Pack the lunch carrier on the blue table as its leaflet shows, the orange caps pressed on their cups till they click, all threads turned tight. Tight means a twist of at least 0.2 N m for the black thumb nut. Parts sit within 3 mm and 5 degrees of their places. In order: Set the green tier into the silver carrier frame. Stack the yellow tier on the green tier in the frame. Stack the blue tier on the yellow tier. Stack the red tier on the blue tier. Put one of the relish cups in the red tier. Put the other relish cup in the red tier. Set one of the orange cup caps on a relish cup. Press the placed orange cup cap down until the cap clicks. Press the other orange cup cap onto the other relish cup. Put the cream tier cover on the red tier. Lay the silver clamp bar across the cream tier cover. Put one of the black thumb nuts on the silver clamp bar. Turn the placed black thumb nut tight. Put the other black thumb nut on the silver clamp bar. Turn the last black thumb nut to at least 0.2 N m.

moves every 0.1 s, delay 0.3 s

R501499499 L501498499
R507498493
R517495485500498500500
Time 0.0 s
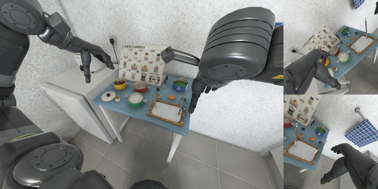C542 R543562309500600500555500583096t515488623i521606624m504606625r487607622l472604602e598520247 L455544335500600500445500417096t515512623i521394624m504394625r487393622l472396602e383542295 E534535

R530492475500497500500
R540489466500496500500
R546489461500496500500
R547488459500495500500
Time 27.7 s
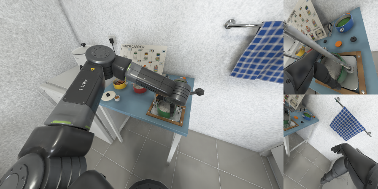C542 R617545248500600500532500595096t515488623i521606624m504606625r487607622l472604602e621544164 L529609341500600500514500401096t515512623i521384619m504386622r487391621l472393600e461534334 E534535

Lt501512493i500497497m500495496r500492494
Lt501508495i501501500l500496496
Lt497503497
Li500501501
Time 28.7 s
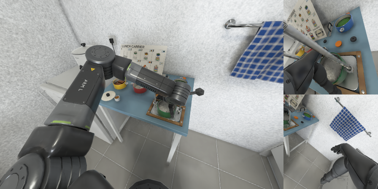C542 R617545248500600500532500595096t515488623i521606624m504606625r487607622l472604602e621544164 L529609340500600500514500401096t513526614i521379615m504379616r487379612l472385594e461534334 E534535

hold
L499487500t500504498i500497498m500497498r500496498l499496497
L499473500
L499457500l499496496e494477493
L499448499i500499499l499497497
L499442499
L499441499
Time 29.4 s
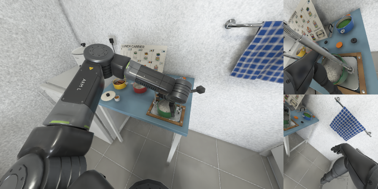C542 R617545248500600500532500595096t515488623i521606624m504606625r487607622l472604602e621544164 L529604341500600500514500401096t515530613i521377613m504376614r487376611l472382592e460532333 E534535

L497441502e490474489
L492443506500501500500
L481450514500503500500
L471461523500505500500
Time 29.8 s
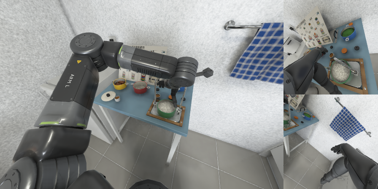C542 R617545248500600500532500595096t515488623i521606624m504606625r487607622l472604602e621545164 L530587341500600500514500401096t515531612i521376612m504376614r487375610l471379589e456522331 E534535

L461482532500506500500
L457499537500507500500e451515500
L456512537500508500500e451520499
L457516536501508500500e454522497
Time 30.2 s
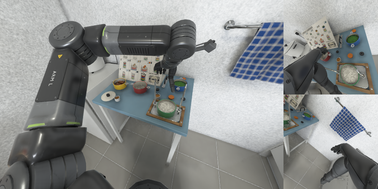C542 R617545248500600500532500595096t515488623i521606624m504606625r487607622l472604602e621544164 L524565346500600500510500401096t515531612i521376612m504376614r487375610l471379589e447516328 E534535

L457518535501508500500
L457519535500508500500
L457519536500507500500
L457518536500507500500
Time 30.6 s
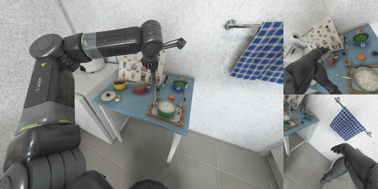C542 R617545248500600500532500595096t515488623i521606624m504606625r487607622l472604602e621544164 L508567360500600500500500400096t515531612i521376612m504376614r487375610l471379589e429523327 E534535

L457519537501507500500e468521488
L457518536501508500500e472520488
L458518535501508500500e476516488
L457518535500508500500
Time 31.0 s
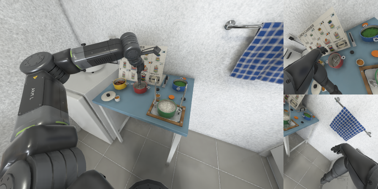C542 R617545248500600500532500595096t515488623i521606624m504606625r487607622l472604602e621544164 L491575374499600500490500401096t515531612i521376612m504376614r487375610l471379589e414534324 E534535

L457519535500507500500
L457519536500507500500
L458518536501507500500
L458518536501508500500
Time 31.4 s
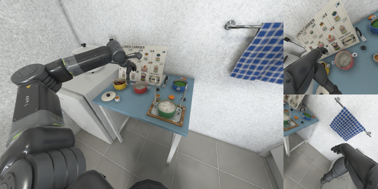C542 R617545248500600500532500595096t515488623i521606624m504606625r487607622l472604602e622544164 L475582388499600500479500402096t515531612i521376612m504376614r487375610l471379589e404540320 E534535

L459517534501508500500
L460517533501507500500
L467513527501506500500
L476509520501504500500
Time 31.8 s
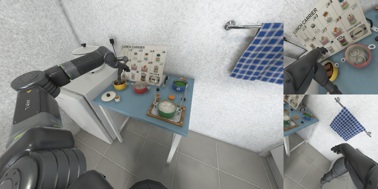C542 R617545248500600500532500595096t515488623i521606624m504606625r487607622l472604602e622544164 L459590402499600500469499405096t515531612i521376612m504376614r487375610l471379589e402545318 E534535

L488504511e504497503
Le503497502
hold
hold
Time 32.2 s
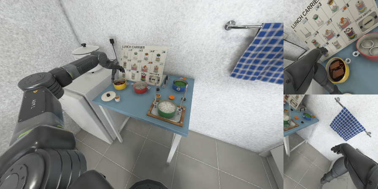C542 R617545248500600500532500595096t515488623i521606624m504606625r487607622l472604602e622544164 L446596413500600500461500408096t515531612i521376612m504376614r487375610l471379589e404547320 E534535

hold
hold
hold
hold
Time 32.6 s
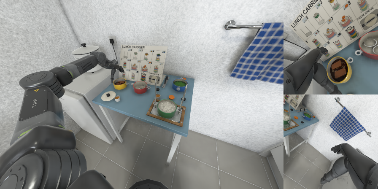C542 R617545248500600500532500595096t515488623i521606624m504606625r487607622l472604602e622544164 L445597414500600500461500408096t515531612i521376612m504376614r487375610l471379589e404547321 E534535

L501498498
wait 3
L500510499
L500521499
L500529498499500499500
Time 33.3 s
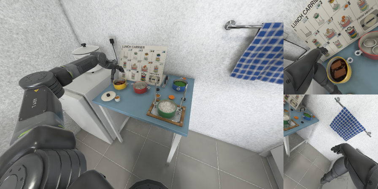C542 R617545248500600500532500595096t515488623i521606624m504606625r487607622l472604602e622544164 L445596414500600500461500408096t515531612i521376612m504376614r487375610l471379589e404547320 E534535

L500527499
L500522499
L500516499
L500508499
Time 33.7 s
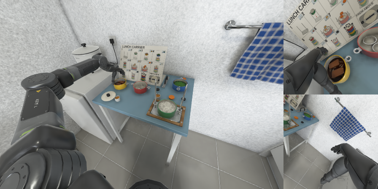C542 R617545248500600500532500595096t515488623i521606624m504606625r487607622l472604602e622544164 L445602414499600500461500408096t515531612i521376612m504376614r487375610l471379589e404548321 E534535

hold
hold
hold
Lt500495503i500505504m500506504r500506504l501505505
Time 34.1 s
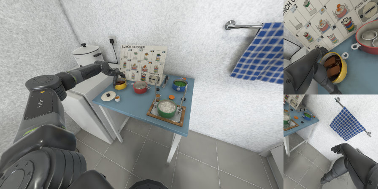C542 R617545248500600500532500595096t515488623i521606624m504606625r487607622l472604602e622544164 L445611414500600500461500408096t515531612i521376612m504376614r487375610l471379589e405551321 E534535

hold
Li500505504m500505504r500506504l501505505
Lt500498501i500505504m500505504r500505504l500505504
Li500505504m500505504r500505503l500505504
Lt500498501i500506504m500506503r500505503l500505504
